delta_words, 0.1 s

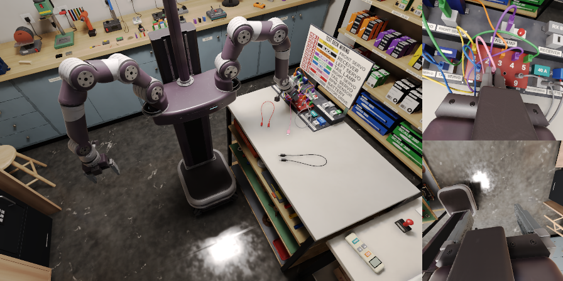R -547 856 516, 0 100 0, -93 0 -36, 94. L 437 925 1048, 55 81 22, 37 0 -93, 8. Base. Camera 978, -6 78 63, 100 8 0

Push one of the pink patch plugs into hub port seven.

R right 1 L up 1 tipaway 0 close 8 B500500500
